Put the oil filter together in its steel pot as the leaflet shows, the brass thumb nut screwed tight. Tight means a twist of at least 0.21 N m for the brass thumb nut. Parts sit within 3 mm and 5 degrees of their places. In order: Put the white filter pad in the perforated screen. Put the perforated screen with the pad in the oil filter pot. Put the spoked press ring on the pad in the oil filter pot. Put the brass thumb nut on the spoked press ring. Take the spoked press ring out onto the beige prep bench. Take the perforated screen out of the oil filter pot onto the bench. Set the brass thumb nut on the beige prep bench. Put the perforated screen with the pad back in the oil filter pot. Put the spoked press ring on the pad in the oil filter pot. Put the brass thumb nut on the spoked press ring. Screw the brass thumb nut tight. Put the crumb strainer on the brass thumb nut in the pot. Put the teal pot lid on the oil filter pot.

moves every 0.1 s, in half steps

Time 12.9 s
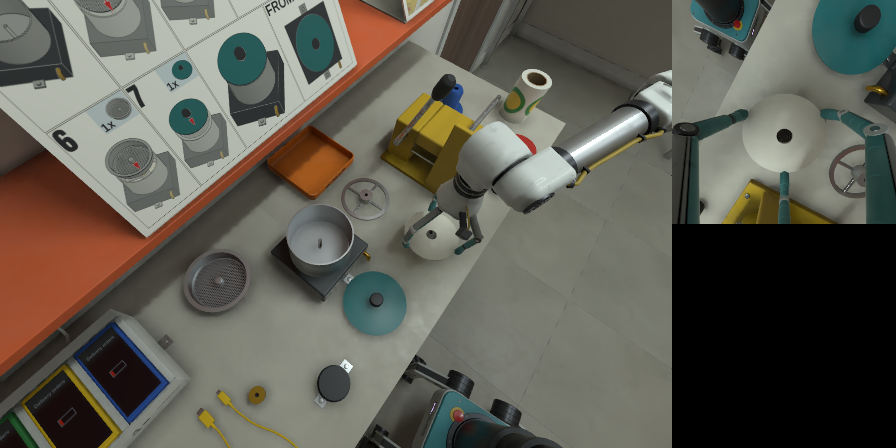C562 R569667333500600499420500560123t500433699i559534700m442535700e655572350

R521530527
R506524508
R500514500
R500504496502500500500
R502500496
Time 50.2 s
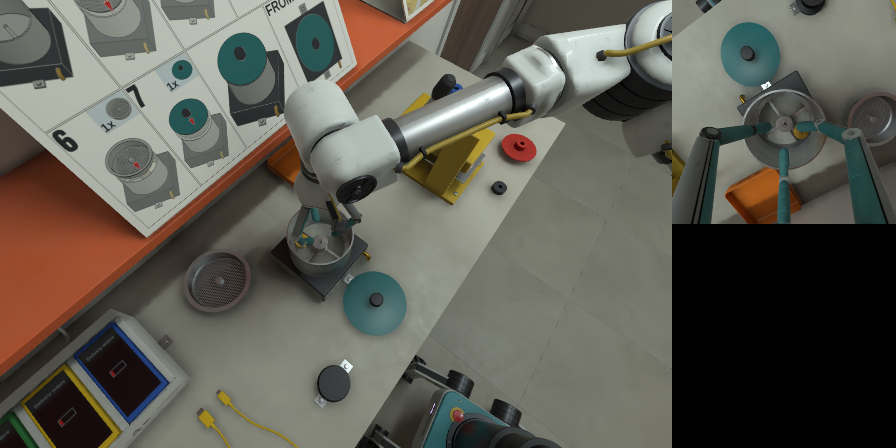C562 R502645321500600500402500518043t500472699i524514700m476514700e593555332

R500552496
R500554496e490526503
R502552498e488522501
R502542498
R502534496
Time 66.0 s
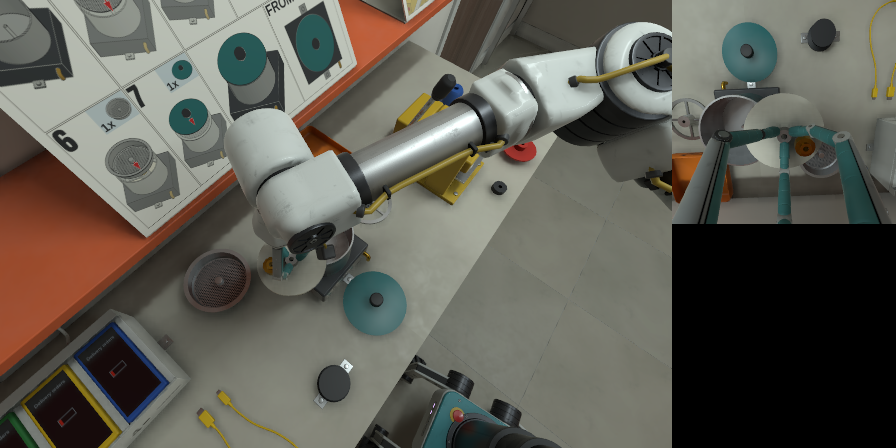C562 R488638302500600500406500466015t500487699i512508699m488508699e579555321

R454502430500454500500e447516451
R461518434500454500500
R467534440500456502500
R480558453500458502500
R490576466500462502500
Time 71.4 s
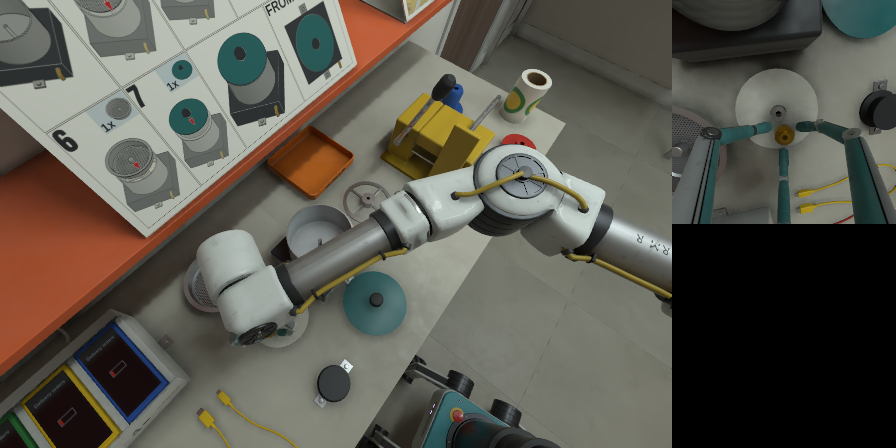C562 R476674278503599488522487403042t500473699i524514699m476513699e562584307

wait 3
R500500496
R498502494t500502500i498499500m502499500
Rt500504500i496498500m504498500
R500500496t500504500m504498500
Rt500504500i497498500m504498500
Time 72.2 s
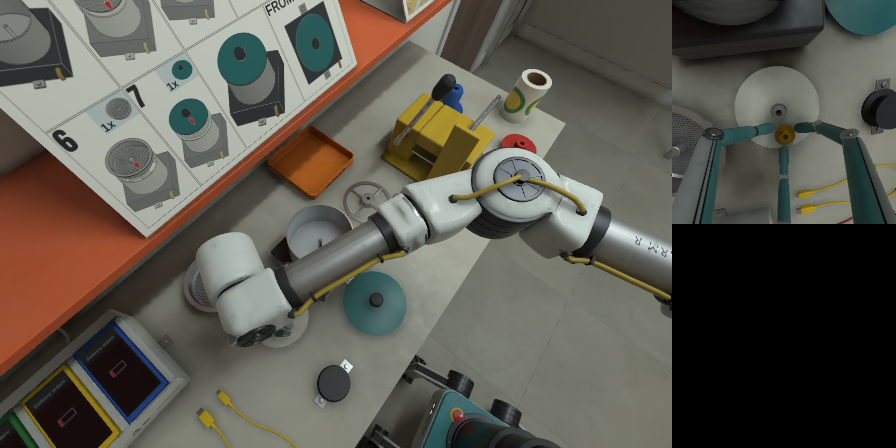C562 R475675278503599488522487403034t500476699i521512699m480512699e562585306

Rt500504500i496498500m504498500
Rt500504500m504498500
Rt500504500i501500500m499500500
Rt500503499i495497498m505497498
Rt500508497i488493496m512493496
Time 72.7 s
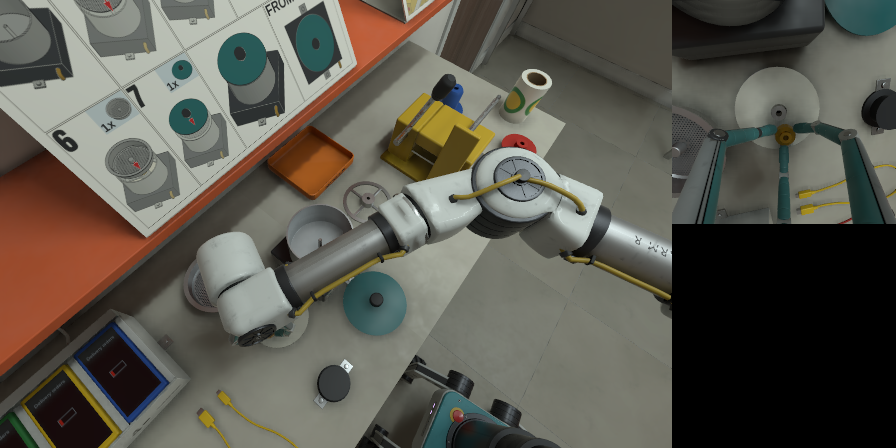C562 R475675278503599488522487403029t500481699i519511699m482510699e562585306

Rt500512496i481489494m519490494
R502496498m518491494
R502482496502498502500i482491494
R500468494504496504500e498480500
R499462486512492509500m518492494e502466504
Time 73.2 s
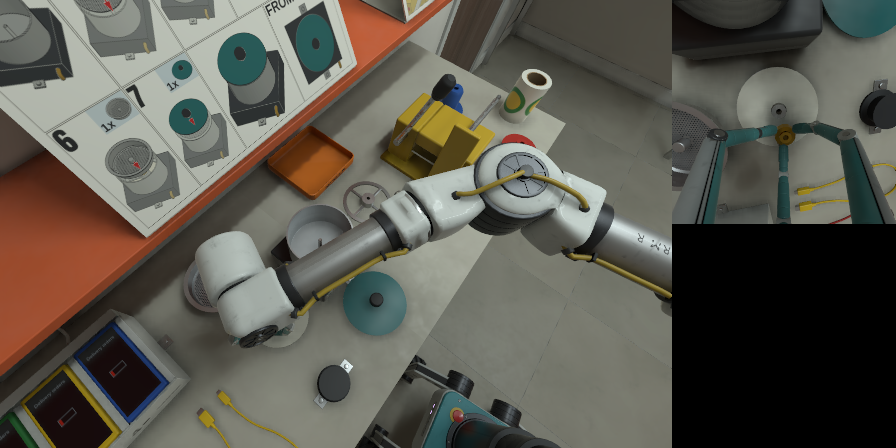C562 R475672278502599489524489403026t500482699i518510699m483509699e562583307

R499468476519488515500e502462504
R498476468527484519500
R498482464529480523500
R498488464531480524500
R498490464531480524500
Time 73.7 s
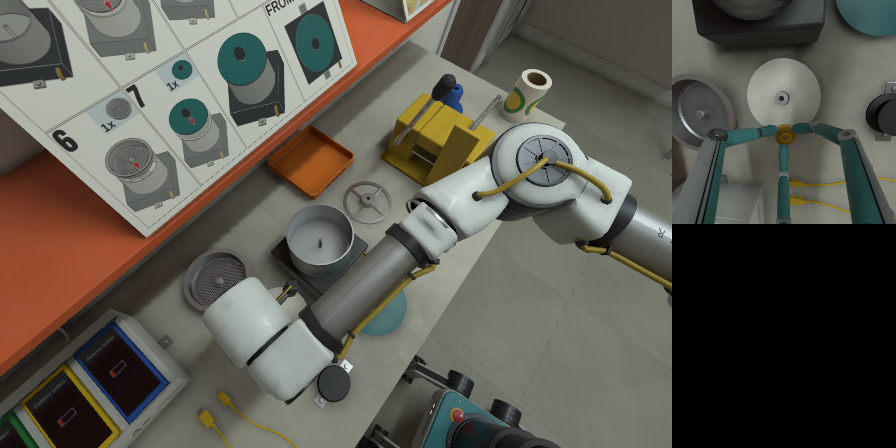C562 R473668273487599508535512407026t500482699i518510699m483509699e563575308

R500490464531480524500i481491494m518493494
R500492464531478524500
R500494466531478524500e491478480
R498496468531478524500e491480478
R498498468533480524500
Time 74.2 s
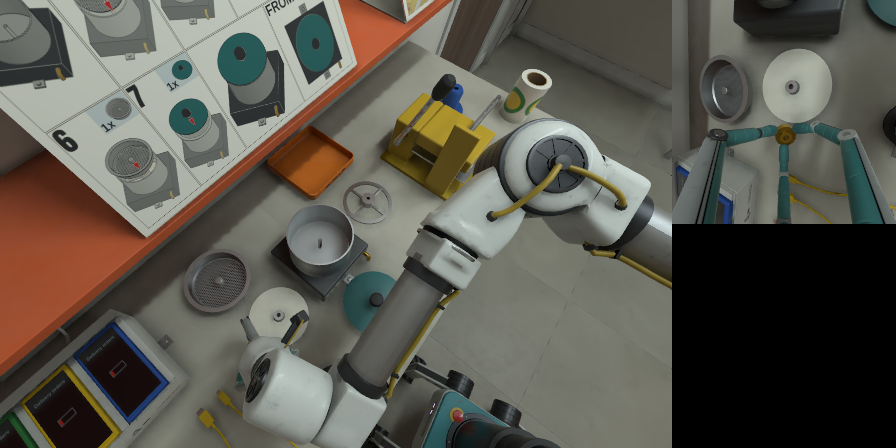C562 R472667268467591527544540420026t500482699i519510699m483510699e562570304

R500500468531480524500
R501502472531480524500t500510497i480492493m519493494
R503506474531478524500
R501510478533478524500
R501512478533478524500
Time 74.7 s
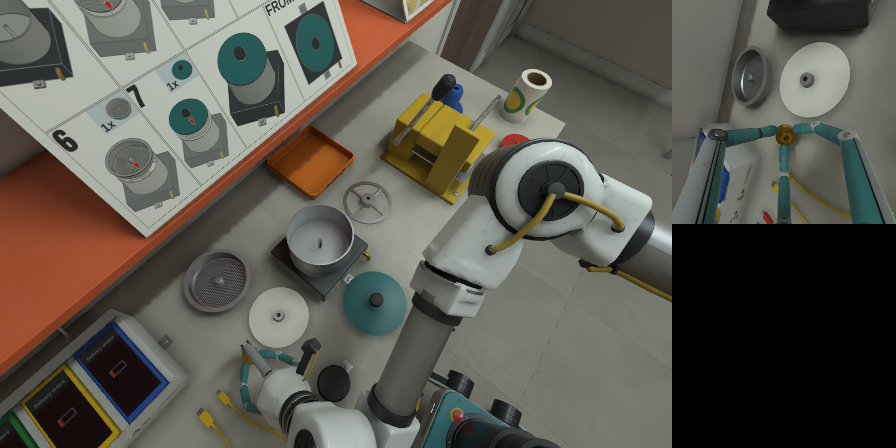C562 R470667264447575541546565440026t500483698i518511699m483510699e559569299

R501514480531480526500
R503518482531480526500e485536477
R503520484531480524500e487556485
R503522484531478524500t500509497i481491493m520494493e492572494
R501522486531478524500e496580500
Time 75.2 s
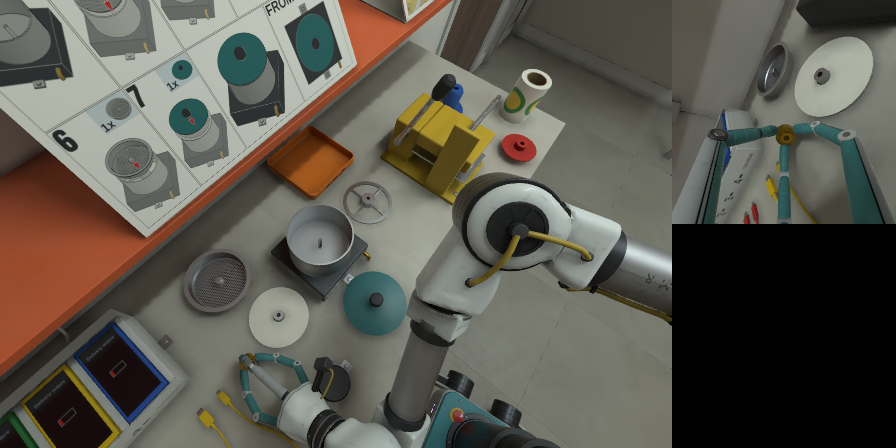C562 R469670261429553546540584464026t500483698i519511699m483511699e555578294

R503522488531480524500e498580498
R501516490527484521500e500570496
R501514490521488517500e502554498
R502506492513492511500e502534498
Rt500508498i480492493m519492493
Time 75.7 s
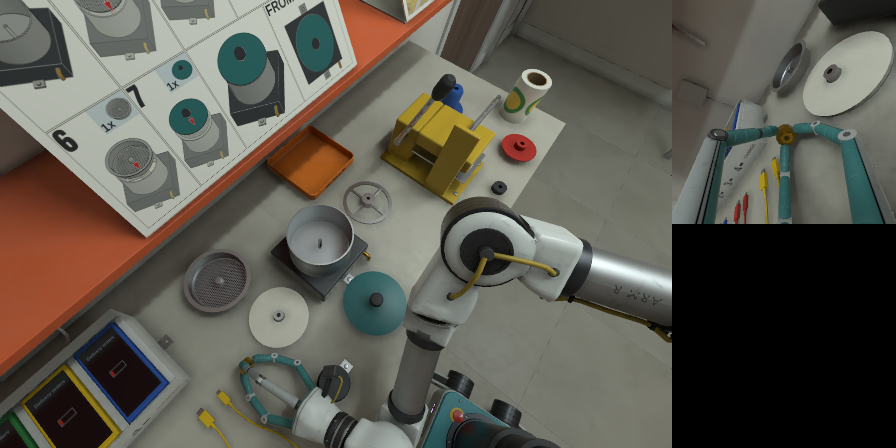C562 R469672259419536546531593482026t500483698i519511699m484511699e555591293

hold
hold
R502504498e502512504
R500510498e506522510
R500512498e509532512
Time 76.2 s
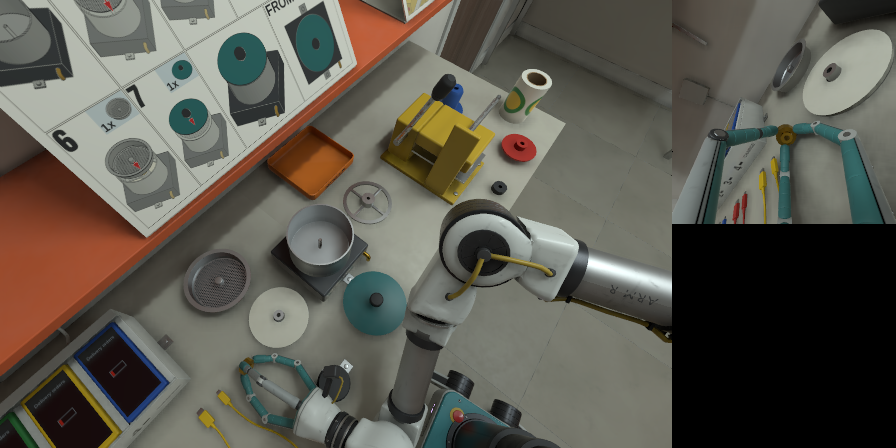C562 R469673259418536545531593482026t500483698i519511699m484511699e556593294

R500512498e508532510
Rt500507498i479493493e508530510
R502504498e509526512
Re506518508
hold
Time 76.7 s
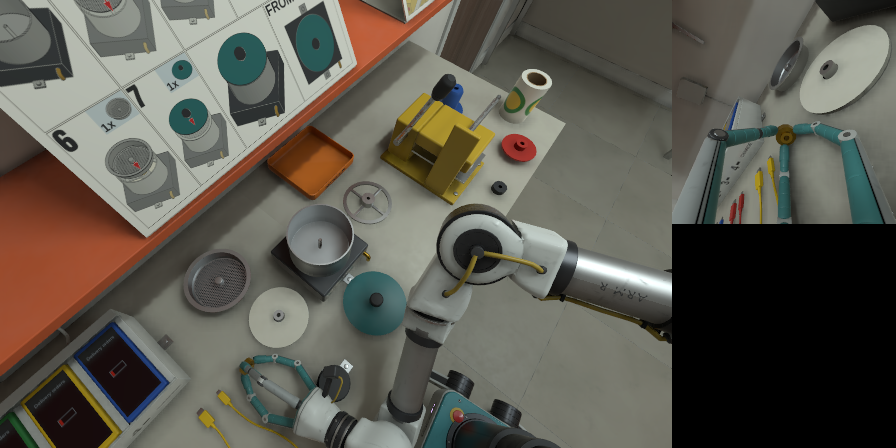C562 R469675259418536545531593482026t500483698i518512699m483511699e557599296

hold
hold
R500500498e504510506
R500502498t500505499i485494495m515495495e508518510
Rt500502500i495498499m505498499e511524511
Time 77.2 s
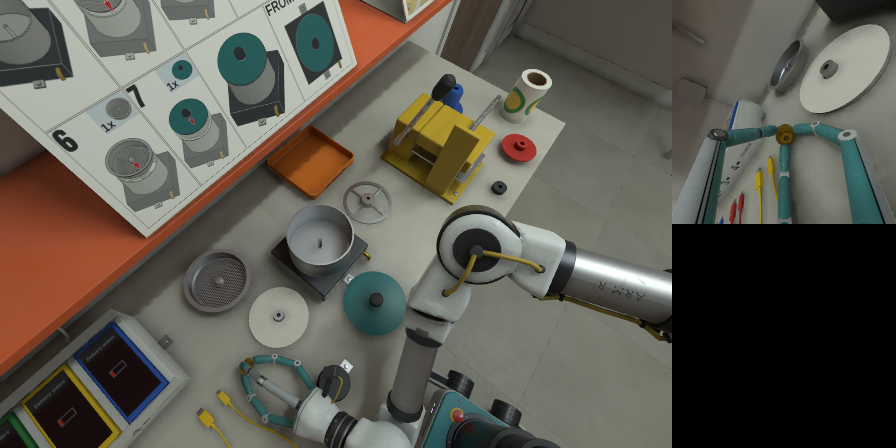C562 R469675259418536545531593482027t500482699i519511699m483510699e558601296

R502500498t500500499i500501500m499500500e511524511
Rt500500499i501502500m499501500e508518510
Rt500499500i501502500m499502500
Rt500498500i502502500m499502500
hold
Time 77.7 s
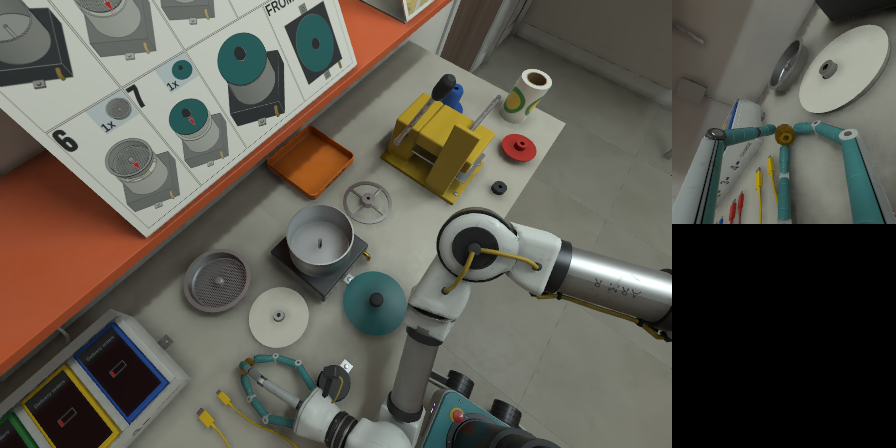C562 R469675259418536545531593482032t500480698i520512699m481512700e559604298

R500498498i502503500e504506504
R500496498t500498500i503504500m498501500e506512508
R500494498t500493501i507506500m493504500e506512508
R500492498t500492501i508506500
R500492500i508506500m496502500
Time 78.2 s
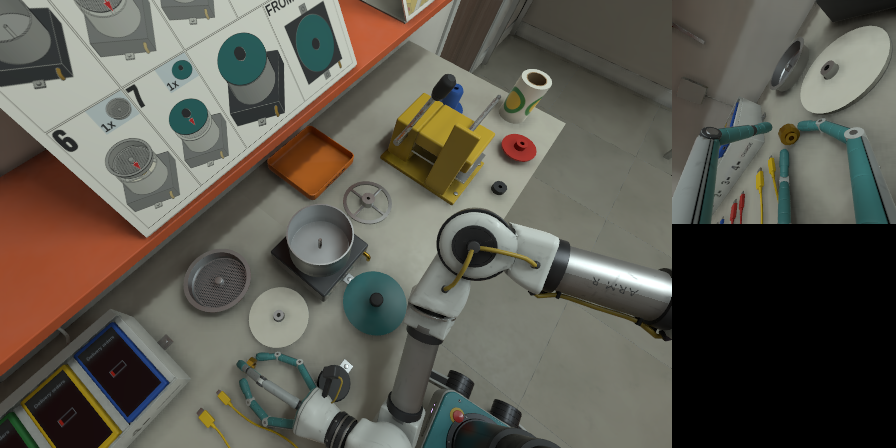C562 R469674259418536545531593482047t500472699i527516699m474516700e560605299

R500492498m499500500
R500490500498500494500
R500486498493500486500t500499500
R498480500489500477500i500500501
R498478498484500469500i496497500
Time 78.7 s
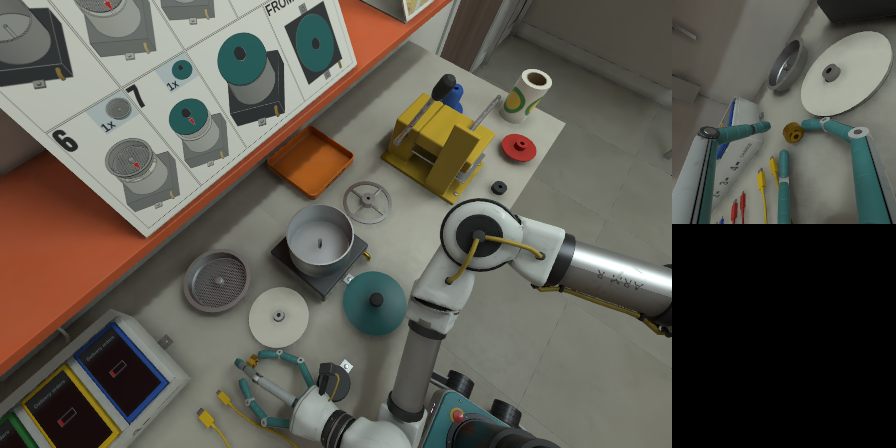C562 R469673259422545544539589478051t500470699i531519700m474515700e561602301

R496478498480500463500i495496500
R496478500478500461500
R496480500476500459500
R496482500478500459500
R496484500478500457500
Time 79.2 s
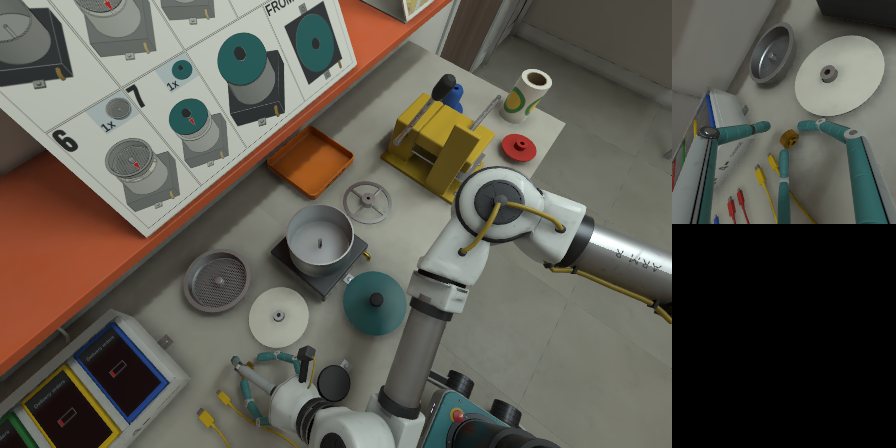C562 R469671259439571534562570465048t500470699i526515699m474515700e562593306

R494484500478500457500
R494484500476500457500
R494484500478500459500
R496488498480500465500e496476492
R496488498485500473500
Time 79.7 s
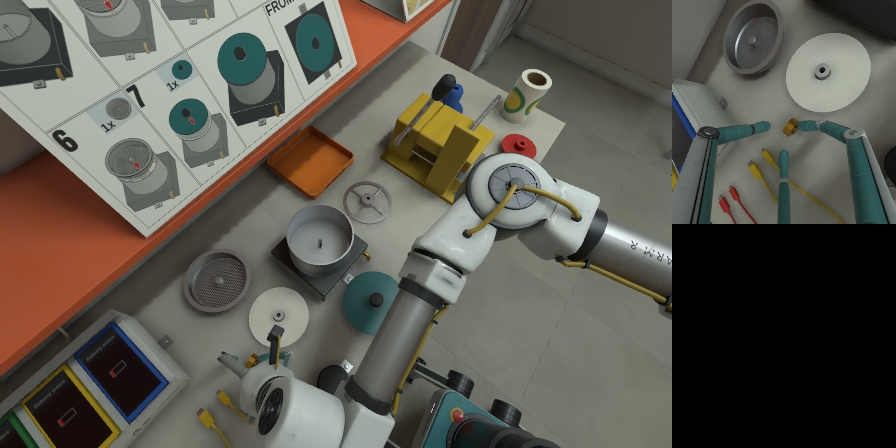C562 R469670259462590521579543456048t500470699i526515699m474515700e561586306

hold
R500496498496500492500
hold
hold
hold
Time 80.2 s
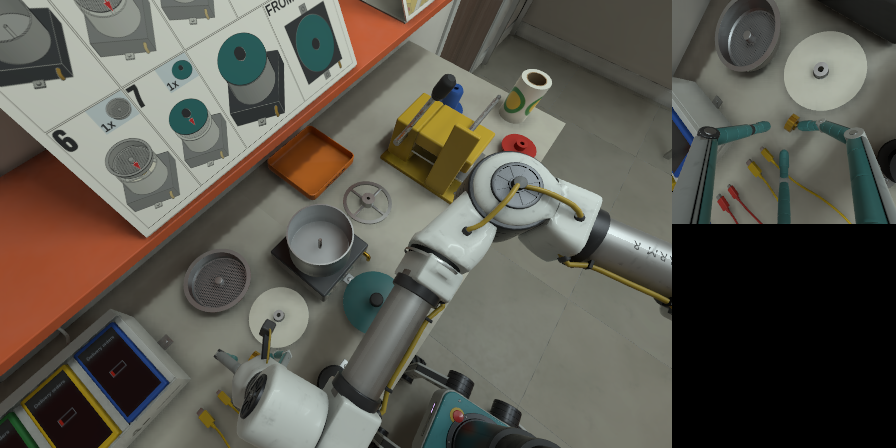C562 R469669259467593518581537455048t500470699i526515699m474515700e561585305

R510502505
R517508511
R521516517
R519520515
R514522509
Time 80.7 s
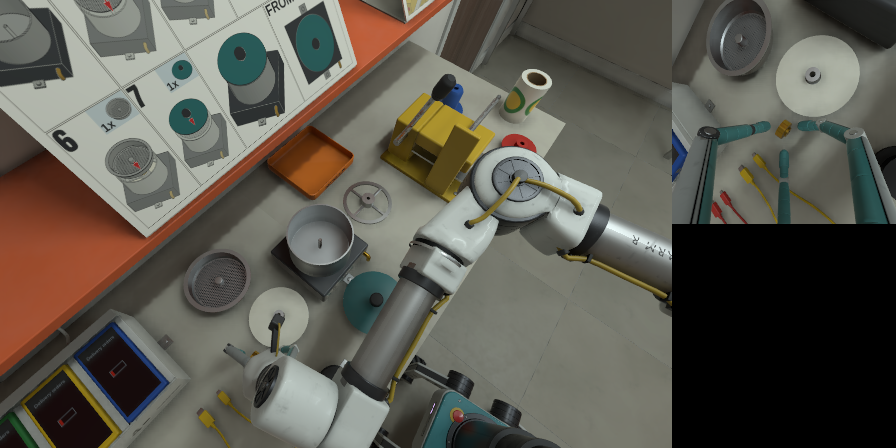C562 R472672261467593518581538455048t500470699i526515699m474515700e563586308

R510520501
R510514495
R512506491
R513500489
R513498489
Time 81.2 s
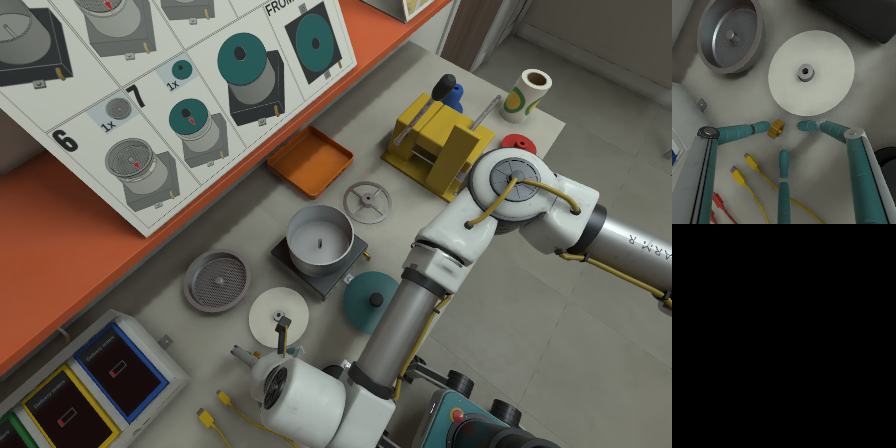C562 R474675261467593518581538455048t500470699i526515699m474515700e564588309

R512498491
R512498491
R510498494
hold
hold
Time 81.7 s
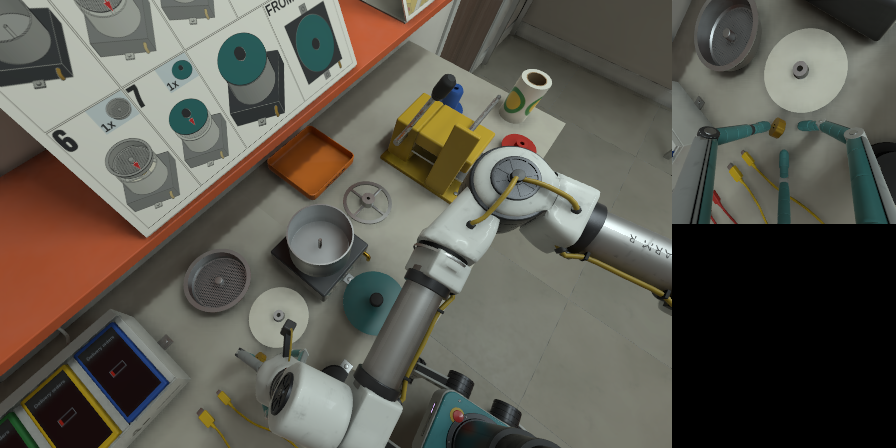C562 R476675260467593518581538455048t500470699i526515699m474515700e564588310

R502498496
hold
hold
hold
R500490498498506498500
R500482498496514498500
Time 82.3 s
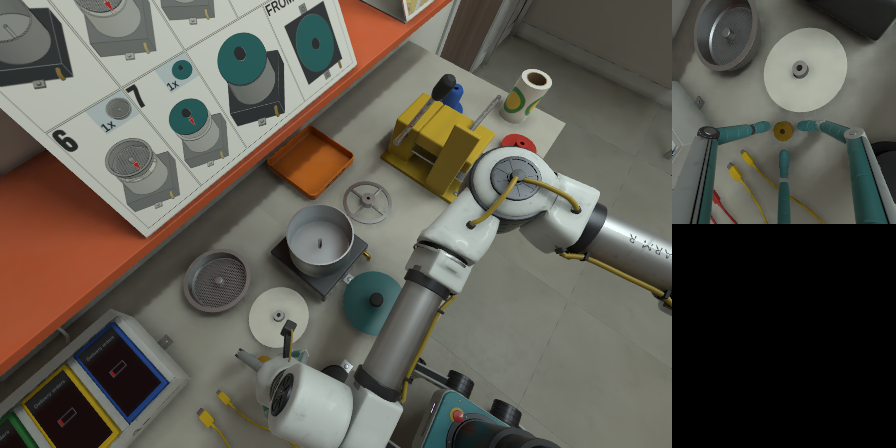C562 R476674260468593518581537454048t500470699i526515699m474515700e564588309

R498470500494524496500
R498466502490534497500
R499468512488540495500t500504500i494497499m506496499
R501476520488544495500t500502500i498499500m502499500
R504484532488544495500t500504499i495497499m505497499e502494504
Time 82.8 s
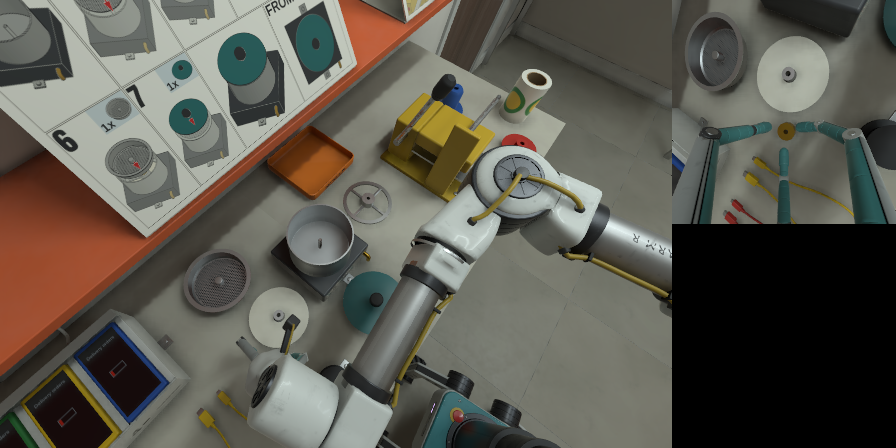C562 R477669262475595518568531434041t500473699i523513699m477513699e563586309

R504488536488546495500t500500501i500500501m500500501
R504492540488546495500t500499501i501500501m499501501
R506494540488546493500t500499500i501500500m499501500
R504494540488544493500t500501500
R504492540488544493500t500502500i499500500m501499500
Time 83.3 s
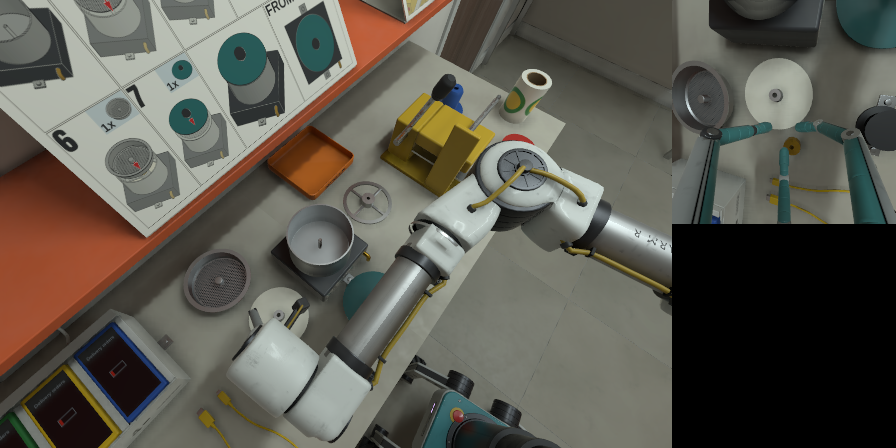C562 R478668270485598516543521412040t500473699i522513699m477513699e565586310

R504494540488544495500
R506494542488544495500
R506496544488544495500t500501500i499499500
R506494542488546495500m501499500
R504494540488546495500t500505498i494496498m507496498
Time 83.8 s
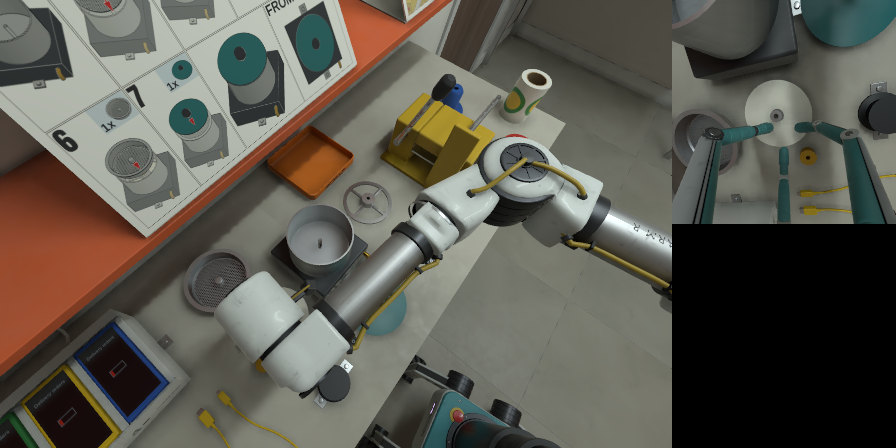C562 R480667279493599510513511401037t500475700i522513699m478512700e567588313

R504496538488544495500t500501500i499500500m501500500e506502510
R504502534488544495500e506504508
R503508524488540495500
R503512512490534495500
R500512504494526496500i501500500
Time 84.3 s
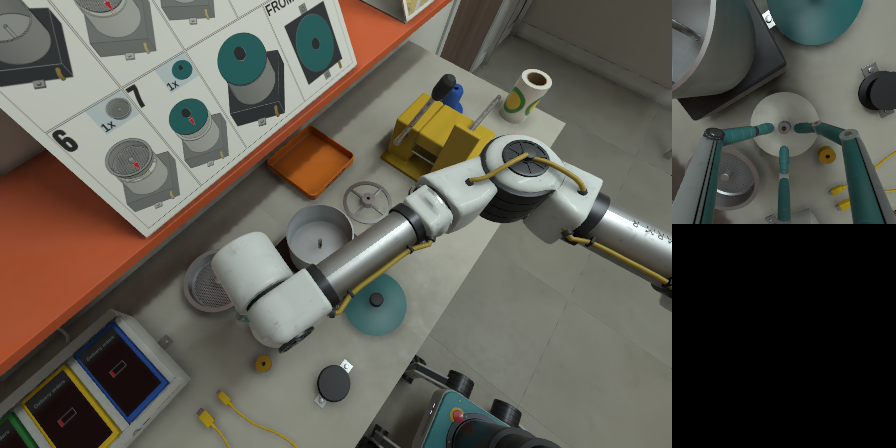C562 R481668285499600502482502402035t500476700i520512699m479512700e568589315

hold
hold
R502500498500502500500
hold
hold
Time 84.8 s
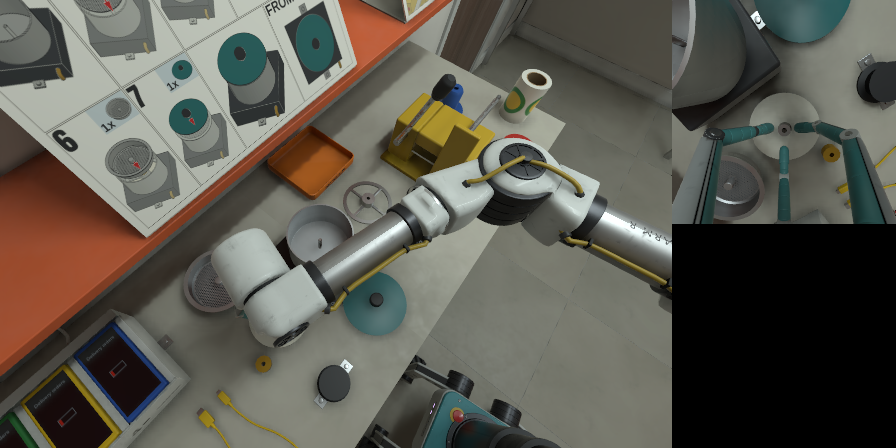C562 R481669286500600500475500403035t500476700i521512699m479512700e568590315

hold
R500510496
R500522498
R500532498
R500530498
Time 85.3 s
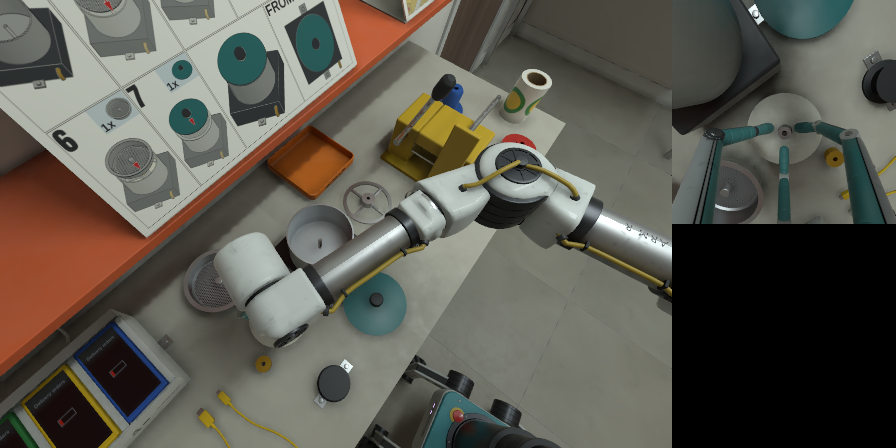C562 R481673286500600500475500403035t500476700i521512699m479512700e568592314

R502520498
R502510496
R500502498
R500500498
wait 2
Rt500503500i498499500m502498500
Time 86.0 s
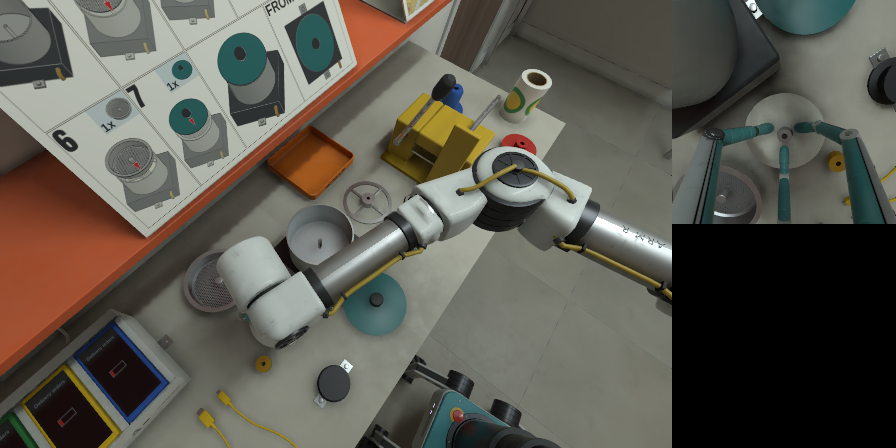C562 R481676286500600500475500403035t500476700i521512699m480512700e568593314

Rt500505500i496498500m504497500
Rt500505500i496498500m504497500
Rt500505500i496498500m504498500
Rt500505500i496497500m504498500
Rt500505500i496497500m504498500
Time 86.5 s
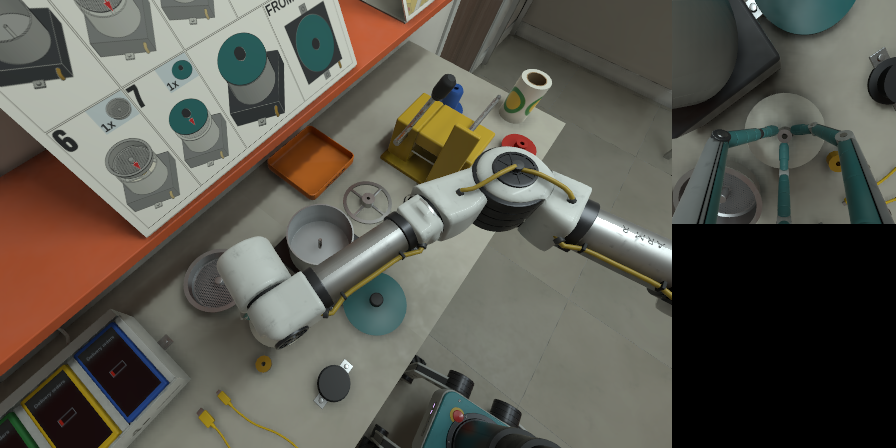C562 R481676286500600500475500403020t500484700i515509699m486508699e568593314

Rt500505500i496498500m504498500
Rt500500499i500499500m504497500
Rt500504498i495497498m505497498
Rt500510496i488493495m511493495
Rt500514496i484491494m514492494
Rt500510497i488493496m511494496
R502494496
R502480496t500510497m512493495
